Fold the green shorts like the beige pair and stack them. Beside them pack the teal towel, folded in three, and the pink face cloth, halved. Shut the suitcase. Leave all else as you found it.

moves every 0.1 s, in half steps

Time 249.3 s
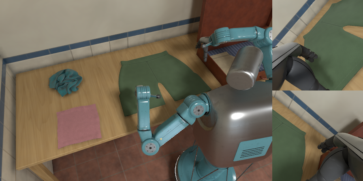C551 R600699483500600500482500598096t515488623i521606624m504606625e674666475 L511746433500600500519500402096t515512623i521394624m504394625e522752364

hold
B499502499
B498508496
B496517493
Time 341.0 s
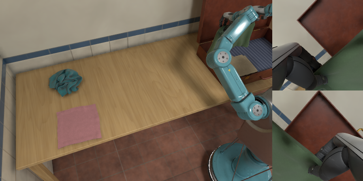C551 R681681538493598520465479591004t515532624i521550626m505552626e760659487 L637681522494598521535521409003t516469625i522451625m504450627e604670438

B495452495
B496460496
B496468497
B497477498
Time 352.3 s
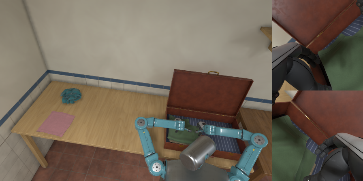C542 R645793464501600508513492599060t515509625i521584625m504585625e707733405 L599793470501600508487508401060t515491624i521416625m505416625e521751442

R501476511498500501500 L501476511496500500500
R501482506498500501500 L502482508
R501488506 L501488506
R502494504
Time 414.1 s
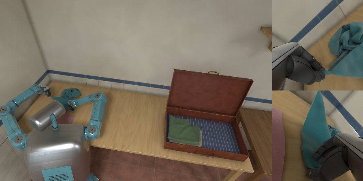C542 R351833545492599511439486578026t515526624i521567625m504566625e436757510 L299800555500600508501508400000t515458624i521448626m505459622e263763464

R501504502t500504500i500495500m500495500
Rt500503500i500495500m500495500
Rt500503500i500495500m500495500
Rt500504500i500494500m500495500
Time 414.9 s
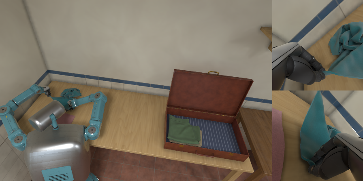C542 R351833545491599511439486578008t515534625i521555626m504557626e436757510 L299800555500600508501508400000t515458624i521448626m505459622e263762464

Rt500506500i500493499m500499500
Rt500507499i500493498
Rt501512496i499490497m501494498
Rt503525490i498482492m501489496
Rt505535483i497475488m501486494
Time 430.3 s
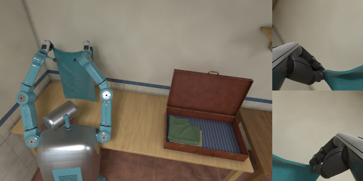C542 R417667561495554584497416554000t510538624i522548625m507553626e457713476 L347667557495554584503584446000t515458624i521449626m505460622e319717463

L504498498500500500500 B487440457
B486438455
B486438456
B487440458
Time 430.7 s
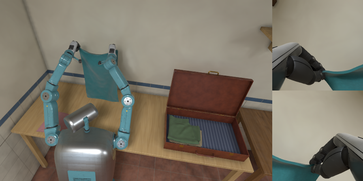C542 R468667554507554584504416554000t510538624i522548625m507553626e495713464 L398667559506554584496584446000t515458624i521449626m505460622e357717470

B488445460
B489451464
B491459471
B494469478
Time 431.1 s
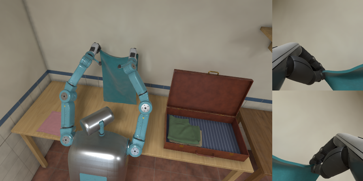C542 R505667543515554583509416553000t510538624i521548625m507553626e525713450 L436667556515554583490584447000t515458624i521449626m505460622e388717472

B496480485
B498491493
hold
hold
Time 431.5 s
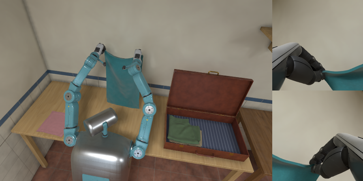C542 R511667541517554583510416553000t510538624i521548625m507553626e532713446 L443667555516554583489584447000t515458624i521449626m505460622e396717472

hold
hold
hold
hold
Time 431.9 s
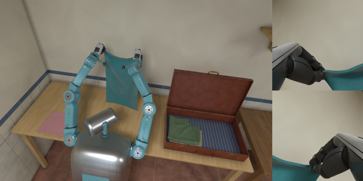C542 R511667541517554583510416553000t510538624i521548625m507553626e532713447 L442667555517554583489584447000t515458624i521449626m505460622e395717472

L498500501
hold
hold
hold
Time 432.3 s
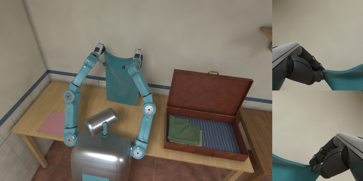C542 R511667541517554583510416553000t510538624i521548625m507553626e532713447 L442667555517554583489584447000t515458624i521449626m505460622e396717472

hold
hold
hold
hold
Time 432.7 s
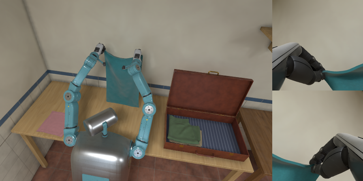C542 R511667541517554583510416553000t510538624i521548625m507553626e532713447 L442667555517554583489584447000t515458624i521449626m505460622e396717472

hold
hold
hold
hold
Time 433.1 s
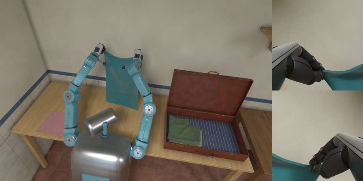C542 R511667541517554583510416553000t510538624i521548625m507553626e532713447 L442667555517554583489584447000t515458624i521449626m505460622e396717472

hold
hold
hold
hold
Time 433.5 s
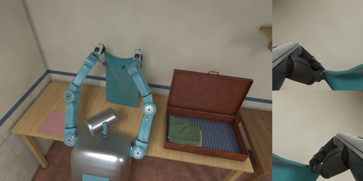C542 R511667541517554583510416553000t510538624i521548625m507553626e532713447 L442667555517554583489584447000t515458624i521449626m505460622e396717472

hold
hold
hold
hold
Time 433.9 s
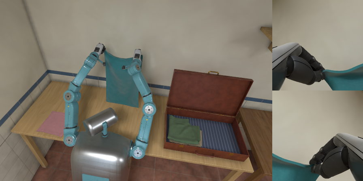C542 R511667541517554583510416553000t510538624i521548625m507553626e532713447 L442667555517554583489584447000t515458624i521449626m505460622e396717472

hold
hold
hold
hold
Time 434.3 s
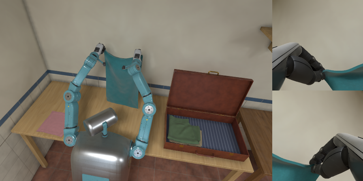C542 R511667541517554583510416553000t510538624i521548625m507553626e532713447 L442667555517554583489584447000t515458624i521449626m505460622e396717472

hold
hold
hold
hold
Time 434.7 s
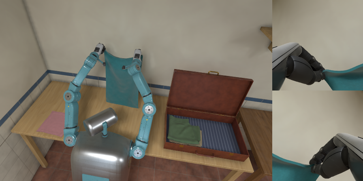C542 R511667541517554583510416553000t510538624i521548625m507553626e532713447 L442667555517554583489584447000t515458624i521449626m505460622e396717472

hold
hold
hold
hold
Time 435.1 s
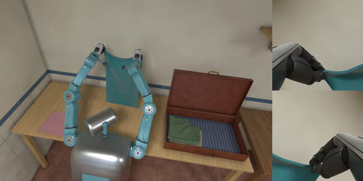C542 R511667541517554583510416553000t510538624i521547625m507553626e532713447 L442667555517554583489584447000t515458624i521449626m505460622e396717472

hold
hold
hold
hold
